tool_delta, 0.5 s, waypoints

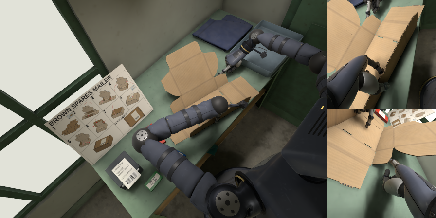R 264 908 748, -5 100 -1, -94 -5 -35, 0, tips 26 84 87, 26 144 97, 5 40 64, -10 38 59, -21 38 54. L 132 878 446, 0 97 -23, 1 -23 -97, 41, tips 17 -28 126, 22 -53 122, 0 -116 127, -10 -34 110, -20 -39 94. Camera 1712, -12 86 50, 99 14 0

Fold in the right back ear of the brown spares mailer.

R542475489505501505500t500500501i501500500m501500500r500500500l501500501 L499500506496500500483t499495498i500506499m500502501r500501499l500500500
